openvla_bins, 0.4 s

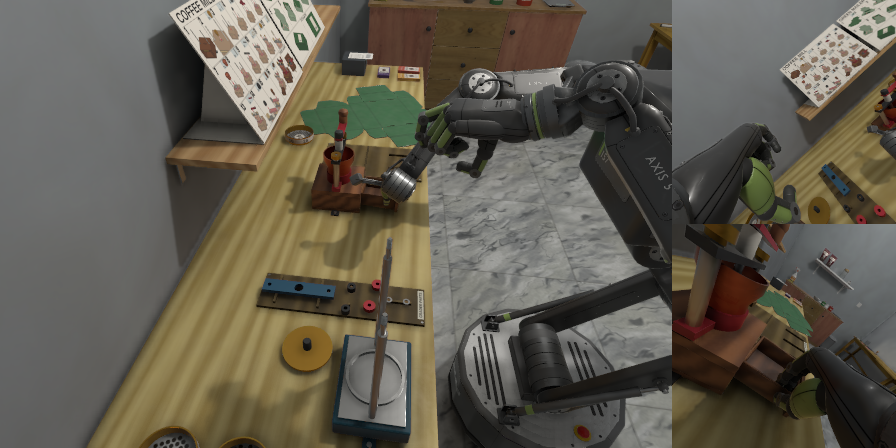R 145 -70 1160, -3 55 84, 20 -82 54, 0, tips 15 39 125, 23 55 126, 6 54 125, -11 43 56, -22 42 51. L 157 -99 621, -39 58 72, 84 53 2, 33, tips 15 -14 108, 16 -79 110, 6 -44 74, -10 -40 66, -22 -39 60. Base. Camera 760, 0 -75 -66

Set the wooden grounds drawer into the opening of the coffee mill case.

124 125 133 128 120 120 0 127 128 127 128 127 127 128 128 128 128 128 128 128 128 128 128 128 128 128 128 128 86 128 128 128 128 128 128 128 128 128 128 128 128 128 128 128 128 128 128
